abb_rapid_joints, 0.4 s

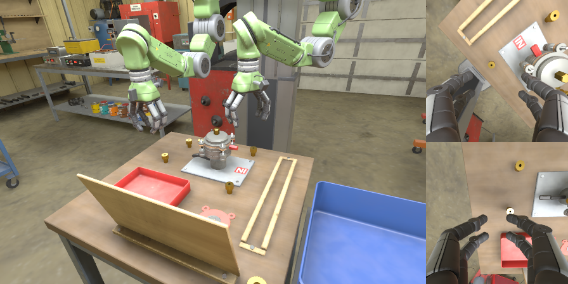R joints 3 -13 47 84 107 163 14, 452 -216 946, 0 0 -100, 0 100 0, 32, tips 18 -24 146, 18 24 147, -18 24 146, -18 -24 146. L joints -31 -51 74 90 119 148 -69, 307 63 957, 0 0 -100, 78 -63 0, 84, tips 19 50 146, 18 -50 147, -18 -50 146, -18 50 146. Torso joints 785. Base. Camera 975 296 1251, -78 -42 -47, -45 89 -5
T_ROB_R: MoveAbsJ [2.8,-13.3,46.9,84.4,106.5,163.1,13.5], vmax, fine, tool0;
T_ROB_R: g_MoveTo 32.0;
T_ROB_R: Set_thumb [18.1,-23.8,146.2];
T_ROB_R: Set_index [18.4,24.3,146.6];
T_ROB_R: Set_middle [-18.4,24.1,146.4];
T_ROB_R: Set_ring [-18.4,-23.8,146.5];
T_ROB_L: MoveAbsJ [-30.9,-50.9,73.5,90.3,119.4,148.3,-68.6], vmax, fine, tool0;
T_ROB_L: g_MoveTo 84.4;
T_ROB_L: Set_thumb [18.6,50.3,146.4];
T_ROB_L: Set_index [18.4,-50.1,146.6];
T_ROB_L: Set_middle [-18.4,-49.6,146.4];
T_ROB_L: Set_ring [-18.4,49.6,146.4];
Set_torso [784.5];
Set_base [0.0,0.0,0.0];

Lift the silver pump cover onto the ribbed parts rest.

T_ROB_R: MoveAbsJ [2.8,-12.7,45.2,85.3,107.4,162.2,14.4], vmax, fine, tool0;
T_ROB_R: g_MoveTo 32.3;
T_ROB_R: Set_index [18.4,25.0,146.3];
T_ROB_R: Set_middle [-18.4,24.2,146.4];
T_ROB_R: Set_ring [-18.4,-24.0,146.5];
T_ROB_L: MoveAbsJ [-30.7,-40.7,74.2,81.8,114.1,154.7,-29.6], vmax, fine, tool0;
T_ROB_L: g_MoveTo 85.2;
T_ROB_L: Set_thumb [18.5,50.3,146.3];
T_ROB_L: Set_index [18.4,-50.7,146.6];
T_ROB_L: Set_middle [-18.4,-50.0,146.1];
T_ROB_L: Set_ring [-18.4,50.1,146.3];
Set_torso [788.4];
